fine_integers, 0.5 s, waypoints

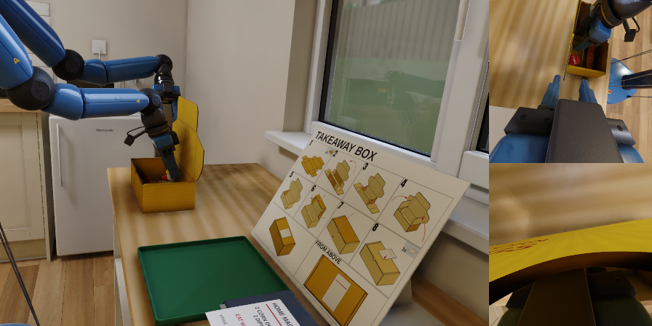R 606 45 66, 34 0 -94, 2 -100 0, 45. L 624 230 196, 0 -64 -77, -100 -2 2, 39. Base. Camera 373 -1097 417, 37 89 -26, 93 -36 7
60552,4543,6585,30939,304,5365,4526,62420,22994,19617,18379,-17873,6442,3873,0,0,0

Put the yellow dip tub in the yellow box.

60553,4318,2715,30954,320,5428,6025,62403,22941,19635,18375,-17874,6440,3873,-12,-7,0
